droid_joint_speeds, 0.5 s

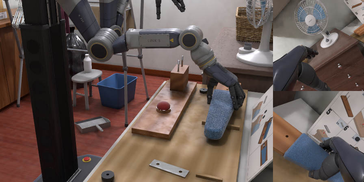R joints -24 36 26 63 -14 -58 0, 635 -112 45, 0 0 -100, 100 3 0, 71, tips 16 6 125, 20 95 127, 3 90 125, -12 90 122, -27 89 109. L joints 34 3 35 137 52 -103 -40, 324 357 242, 34 0 -94, -94 0 -34, 96, tips 15 12 123, 21 -106 124, 4 -106 125, -13 -107 122, -28 -104 102. Torso joints 640. Base. Camera 705 -1077 477, -33 86 -39, 93 36 -1

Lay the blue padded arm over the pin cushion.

[-0.12, -0.05, 0.04, 0.57, 0.01, -0.50, -0.06, 0.42, 0.000, 0.000, 0.000, 0.000, 0.000, 0.000, 0.000, 0.000, 0.000, 0.000, 0.000, 0.000, 0.000, 0.000, 0.000, 0.00, 0.00, 0.00, 0.00, 0.00, -0.01, 0.00, 0.00, 0.000, 0.000, 0.000, 0.000, 0.000, 0.000, 0.000, 0.000, 0.000, 0.000, 0.000, 0.000, 0.000, 0.000, 0.000, -0.001, 0.000, 0.000, 0.000]
